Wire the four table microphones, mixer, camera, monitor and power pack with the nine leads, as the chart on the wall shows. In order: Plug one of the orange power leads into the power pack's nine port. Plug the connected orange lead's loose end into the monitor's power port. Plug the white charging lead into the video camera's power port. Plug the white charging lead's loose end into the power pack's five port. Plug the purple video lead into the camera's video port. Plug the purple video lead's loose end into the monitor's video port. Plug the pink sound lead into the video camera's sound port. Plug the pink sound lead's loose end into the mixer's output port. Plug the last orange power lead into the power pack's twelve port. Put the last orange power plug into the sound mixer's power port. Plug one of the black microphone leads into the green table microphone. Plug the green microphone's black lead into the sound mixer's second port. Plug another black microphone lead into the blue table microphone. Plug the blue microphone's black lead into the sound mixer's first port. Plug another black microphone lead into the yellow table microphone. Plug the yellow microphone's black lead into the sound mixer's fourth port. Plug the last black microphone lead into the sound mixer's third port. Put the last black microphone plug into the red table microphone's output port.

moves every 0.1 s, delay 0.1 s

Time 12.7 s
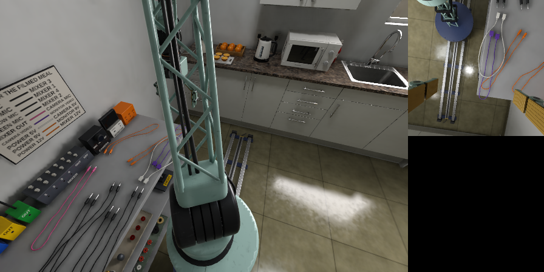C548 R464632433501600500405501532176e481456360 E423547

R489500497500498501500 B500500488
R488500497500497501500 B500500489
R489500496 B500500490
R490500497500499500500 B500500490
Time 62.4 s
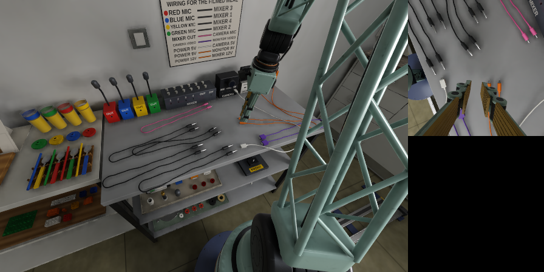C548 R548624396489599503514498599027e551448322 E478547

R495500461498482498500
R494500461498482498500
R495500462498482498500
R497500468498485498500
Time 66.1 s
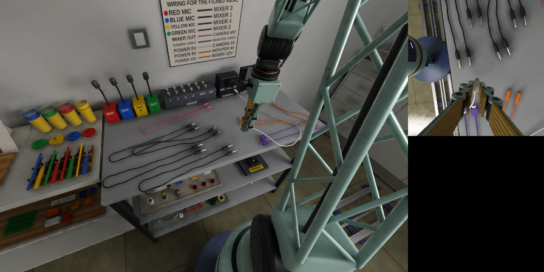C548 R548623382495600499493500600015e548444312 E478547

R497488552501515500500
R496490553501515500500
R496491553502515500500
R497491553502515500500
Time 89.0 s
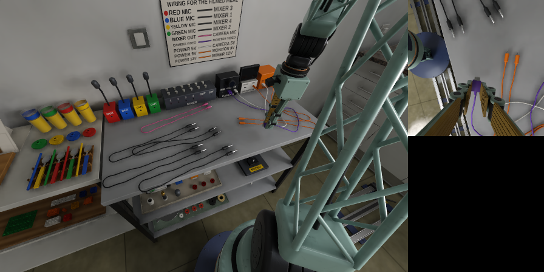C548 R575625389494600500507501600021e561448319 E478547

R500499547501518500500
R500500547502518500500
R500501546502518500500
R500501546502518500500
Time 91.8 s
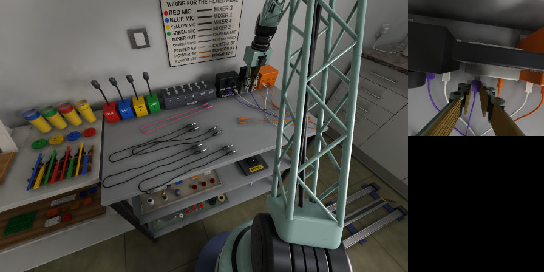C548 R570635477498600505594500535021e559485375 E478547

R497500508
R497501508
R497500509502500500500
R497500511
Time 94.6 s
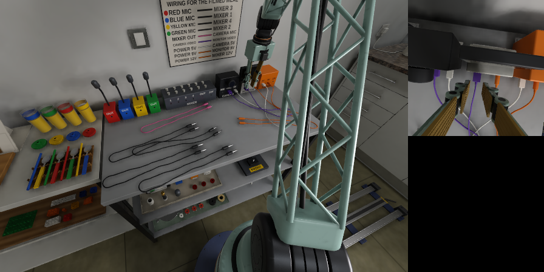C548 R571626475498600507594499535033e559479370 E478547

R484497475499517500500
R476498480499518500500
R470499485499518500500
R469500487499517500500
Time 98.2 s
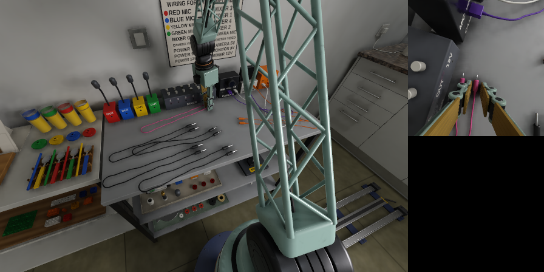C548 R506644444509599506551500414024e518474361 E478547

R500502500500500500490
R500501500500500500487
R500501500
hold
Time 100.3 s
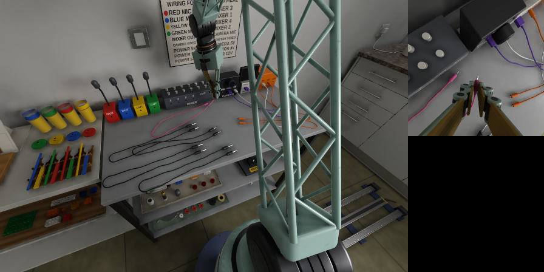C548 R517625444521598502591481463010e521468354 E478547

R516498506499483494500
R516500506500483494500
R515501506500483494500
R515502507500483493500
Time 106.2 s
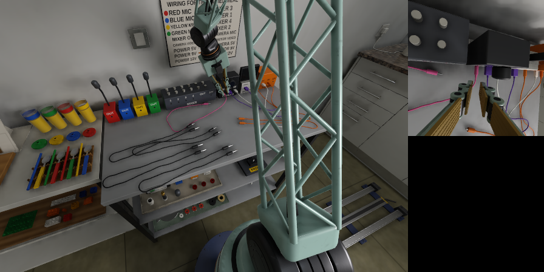C548 R529625455534592521589462523019e521467353 E478547

R494498493497517508500
R491499495497517508500
R490499496498517509500
R489499498499516509500
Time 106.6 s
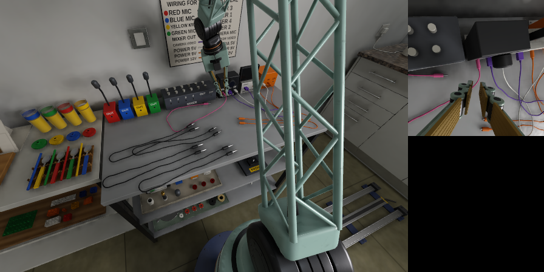C548 R527624451526596510596473501019e524467354 E478547

R489500499499516509500
R489500500500517509500
R490500499501517509500
R489499499501516509500
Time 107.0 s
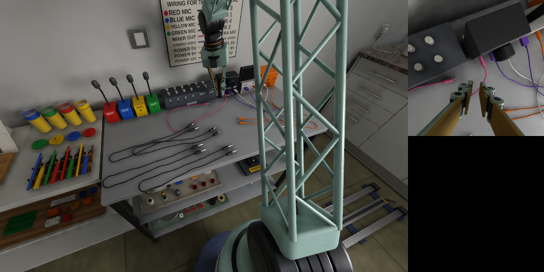C548 R522624450516599504596485476019e526468355 E478547

R488500500502516509500
R489500500503516509500
R489499500503516509500
R489500501503516508500
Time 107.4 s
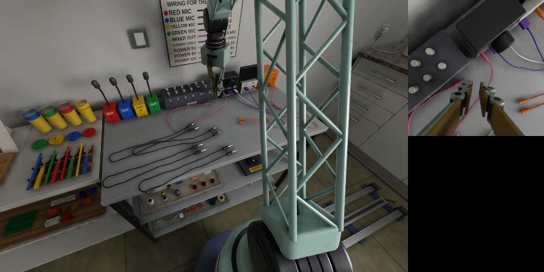C548 R517624450505600505588498452019e528467354 E478547

R489500501504516508500
R489500500505516508500
R489499500505516508500
R488500501506516507500
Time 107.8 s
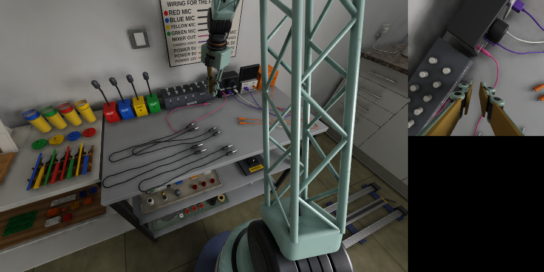C548 R512624450496599510573510432019e530465352 E478547

R489499501506516506500
R490499501506515506500
R494500501504509504500
hold
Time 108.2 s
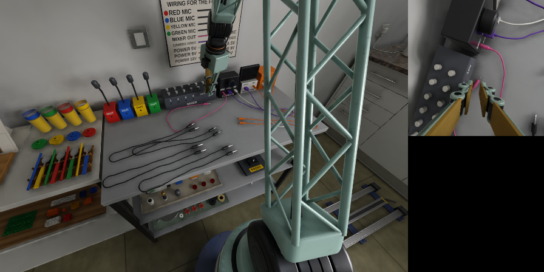C548 R507624451491597521553522418019e529462347 E478547

hold
hold
R499507501500505500500
R499515503500511500500
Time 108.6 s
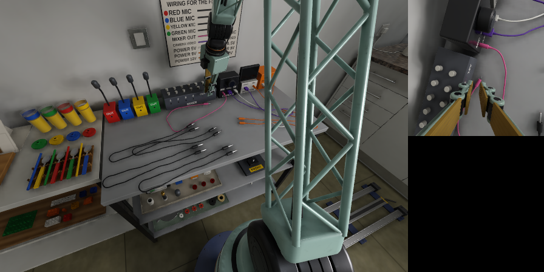C548 R506624451490597522550524417019e530462347 E478547

R499521504500514500500
R500522502501516500500
R500523501501517500500
R499522500501515500500
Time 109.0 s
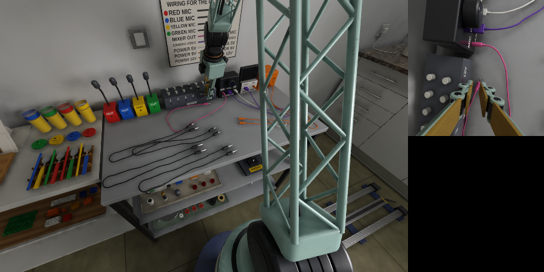C548 R506632452494597524532524409019e527465351 E478547

R500521501501510500500
R500517500
R501513499500501500500
R500509500
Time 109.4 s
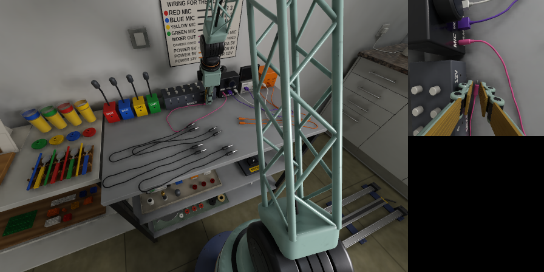C548 R506641452498597525517525405019e524469356 E478547

R500505500
hold
R500500500500500500482
hold
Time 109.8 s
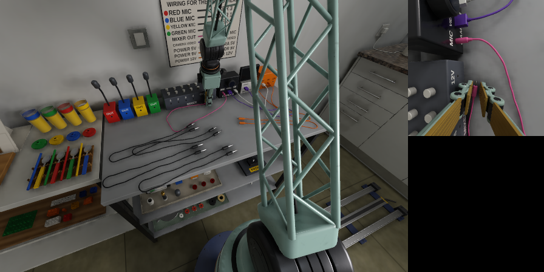C548 R506643452498597525517525405019e524470358 E478547

hold
hold
hold
hold
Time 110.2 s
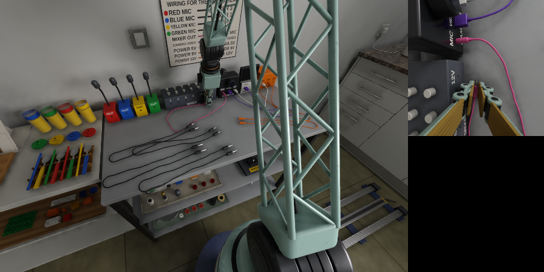C548 R506643452498597525517525405010e524470358 E478547

hold
hold
R502499497496498498500
R503498494492495496500
R503498492489493496500
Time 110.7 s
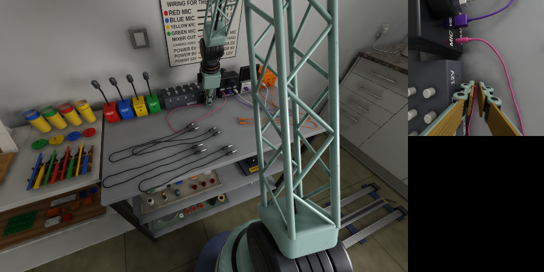C548 R507643452498597523519523404010e523470358 E478547

R503499492488493495500
R504500493489494495500
R503501494490495495510
R502501496494497497508
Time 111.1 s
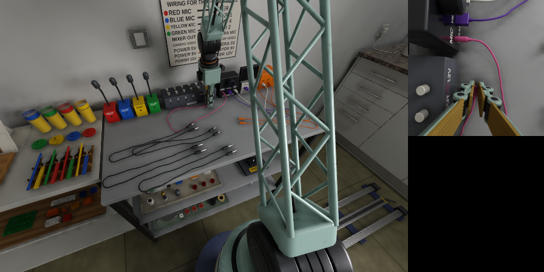C548 R508642448503600507529506405010e523473362 E478547

hold
hold
R498501500
R494502498
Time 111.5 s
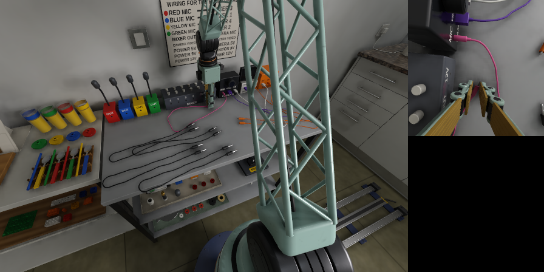C548 R509643447506600502532500405018e522475364 E478547

R489504497
R490505497
R494504498
R498502499
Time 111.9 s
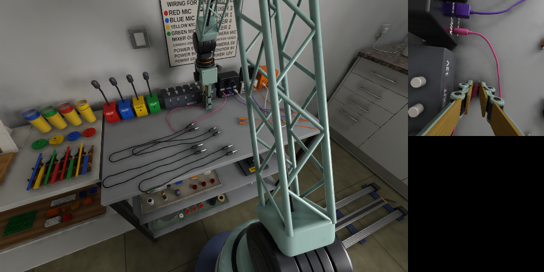C548 R505644446506600502532500405018e519476364 E478547

hold
R500501500500500500491
R500501500500500500491
R500501500500500500491
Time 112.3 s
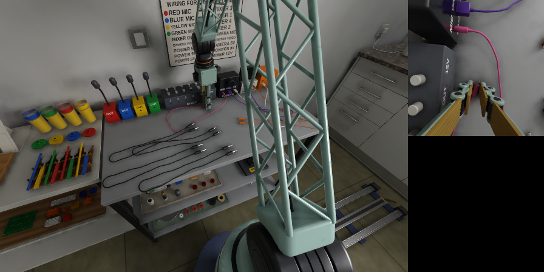C548 R505644446506600502532500405018e519476364 E478547

R500501500500500500488
hold
hold
hold
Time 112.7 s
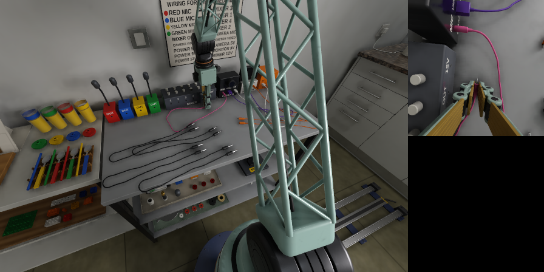C548 R504644446506600502532500405011e519476364 E478547

hold
hold
hold
R500501500500500500511
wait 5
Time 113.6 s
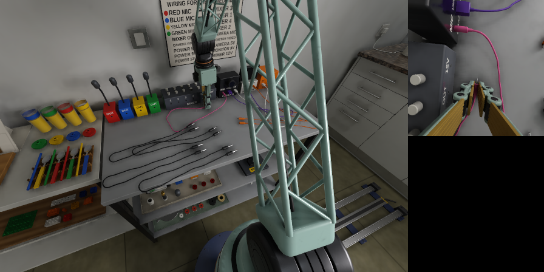C548 R504644446506600502532500405011e519476364 E478547

hold
hold
R497501499
R492501497
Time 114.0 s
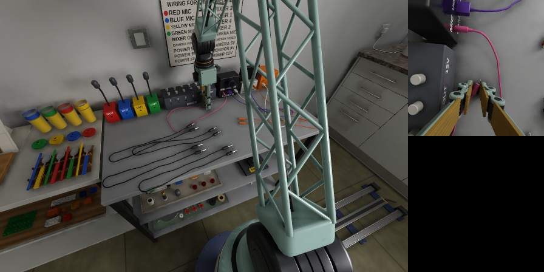C548 R504644446506600502532500405021e519476364 E478547

R491501497500500500479
R494502499
R498502500
hold
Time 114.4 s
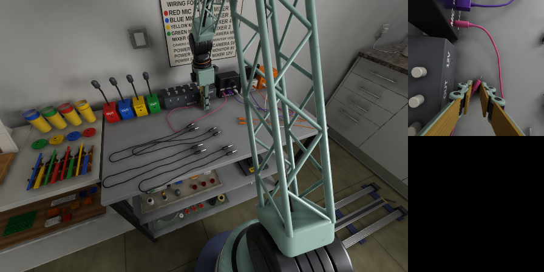C548 R502644445506600502532500405020e517476363 E478547

hold
hold
hold
hold
R501492498
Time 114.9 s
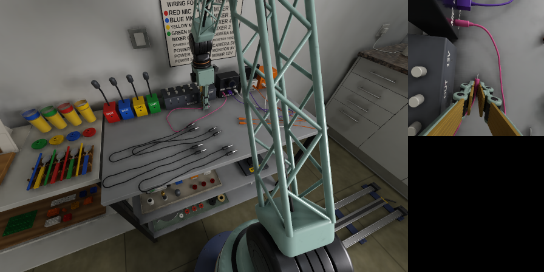C548 R502644445506600502532500405010e517476363 E478547

R502484496500499500500
R502481495500494500500
R501485497499488500500
R501489497499485500500
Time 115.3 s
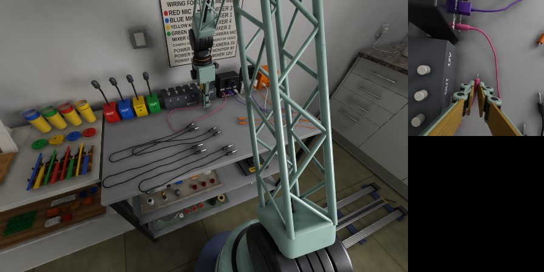C548 R502639444506600503536501407010e518472359 E478547

R501491498499483500500
R501492498500482500500
R500492499500483500500
R500492498500483500500
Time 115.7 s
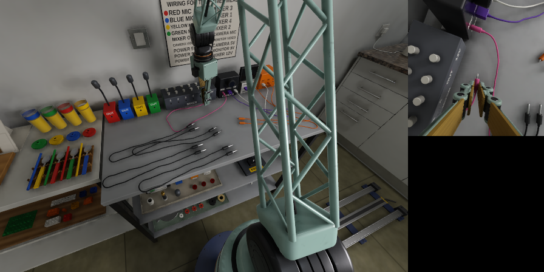C548 R503634443505600504559500419010e520469356 E478547

R501492498499482500500
R501491498500482500500
R501491499500483500500
R501491498500483500500
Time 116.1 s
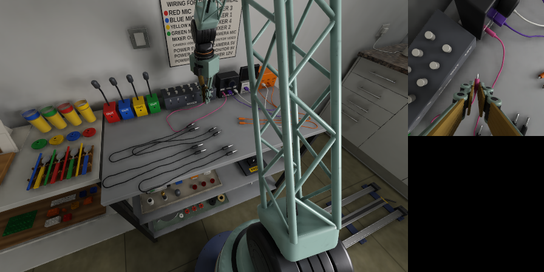C548 R503631442504600505578500438010e521467353 E478547

R502493498499482500500
R502493498499482500500
R502492498500483500500
R502491497500483500500
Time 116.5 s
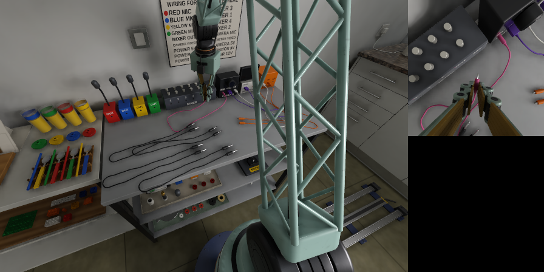C548 R503627441502600506592500462010e522465350 E478547

R502492498500482500500
R503497499500482500500
R504502500500483500500
R502505502500483500500
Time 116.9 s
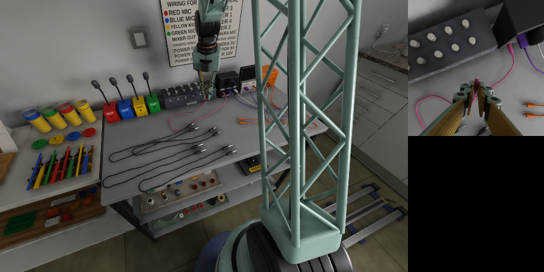C548 R504624440501600506599500488010e524463348 E478547

R500507504500482500500
R499507505500482500500
R499507505500483500500
R498508505501484500500
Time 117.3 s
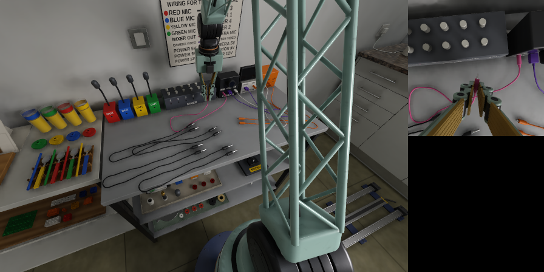C548 R505627442499600506599500516010e525464350 E478547

R497509507501486500500
R497512509500492500500
R497514510
R497512509
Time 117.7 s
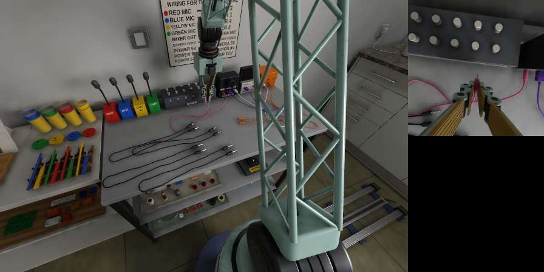C548 R504631445498600506594500535010e524467355 E478547

R497508506
hold
R500501501
hold
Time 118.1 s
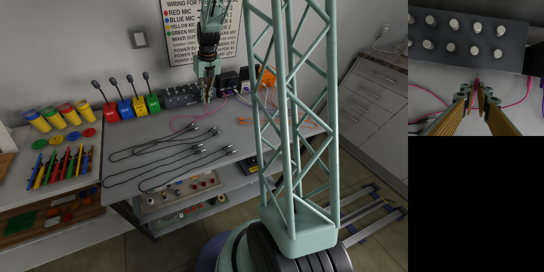C548 R503635447498600505594500535010e523471358 E478547

hold
R499500503
R497500506500499500500
R497500507
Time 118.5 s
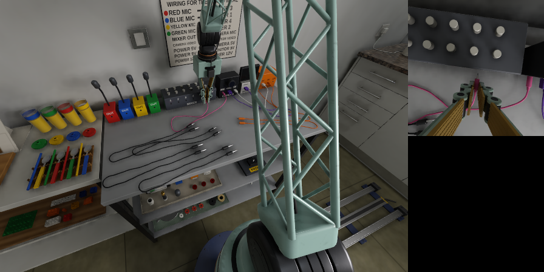C548 R503635448498600506594500535010e523471358 E478547

R497500507
R497500507
R497501507
R497500508
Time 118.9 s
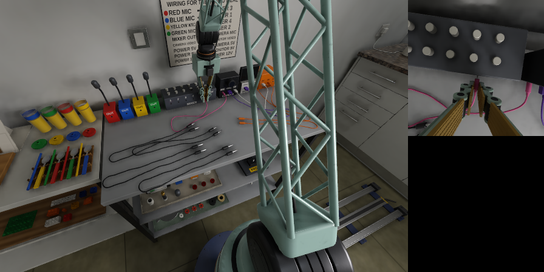C548 R501635451498600506593500536010e522472360 E478547

R497500509
R496501509
R496501510
R497501508
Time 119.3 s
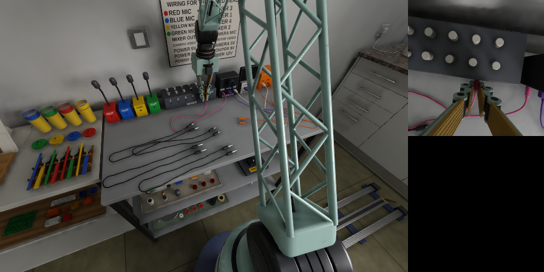C548 R500635454498600505593500536010e521474362 E478547

hold
hold
R498500505
R499500503
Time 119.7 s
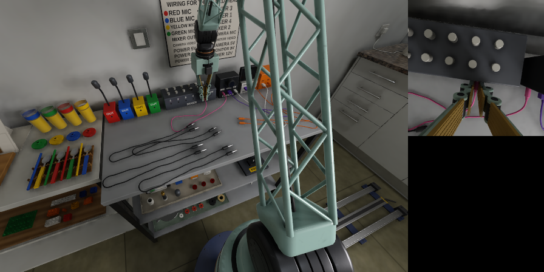C548 R500635454498600504593500536010e521474363 E478547

R499500501
R500500500
R500500499
hold
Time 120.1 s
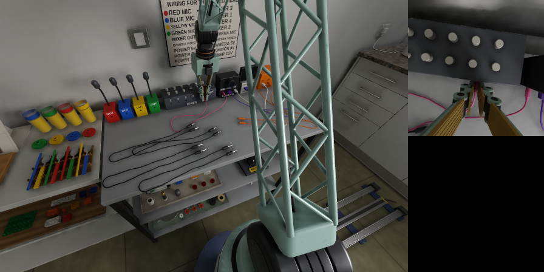C548 R500635454498600506593500536010e522473362 E478547

hold
R500500499500500500513
hold
hold
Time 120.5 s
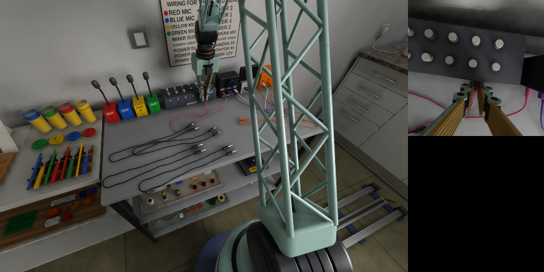C548 R500635453498600506593500536011e522473361 E478547

hold
hold
hold
R501491498
R503481494
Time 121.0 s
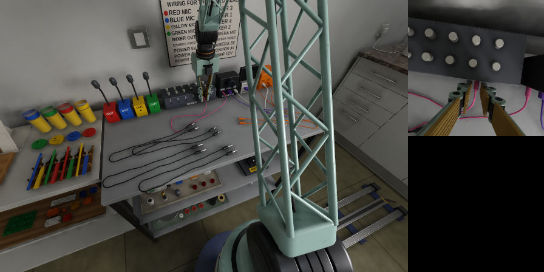C548 R500635453498600506593500536023e522473361 E478547

R506475483500499500500
R510478475500497500500
R515485473500491500500
R520493476499485500500
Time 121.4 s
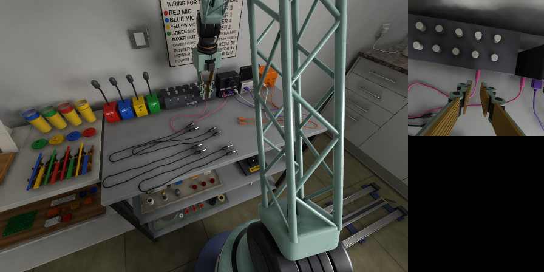C548 R503626447497600507593500538023e524466352 E478547

R523499479498482500500
R526499481498481500500
R527499484499481499500
R528499485499481499500
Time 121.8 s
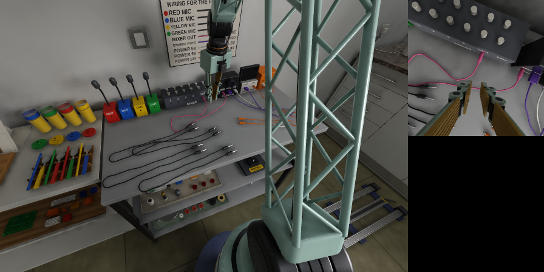C548 R513624437495600506580500560023e531461345 E478547

R527500486499481499500
R528501487499481499500
R528500486499481499500
R529500487499481499500
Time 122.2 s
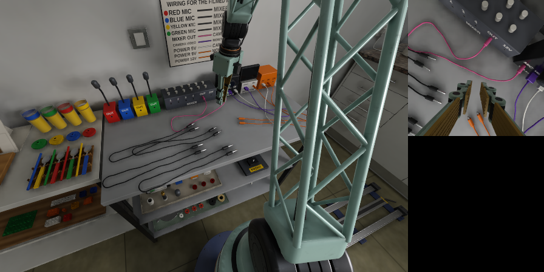C548 R525624431494600505559499581023e537458342 E478547

R529501487499482499500
R529501487499482499500
R528500487499481498500
R528500487499481498500
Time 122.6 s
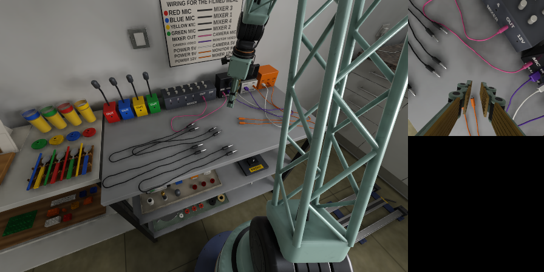C548 R538624425493600503533500594023e544456339 E478547

R525500489499484499500
R521500491499487499500
R512501495499492499500
R503501498
